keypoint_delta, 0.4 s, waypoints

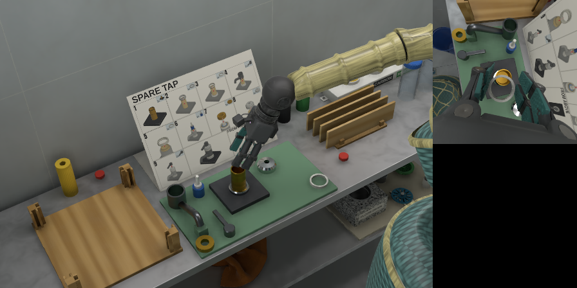R 3 1226 1292, -44 90 -3, -7 0 100, 52. Camera 1390, -4 67 74, 100 5 0

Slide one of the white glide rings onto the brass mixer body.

R478519502504500504496499484
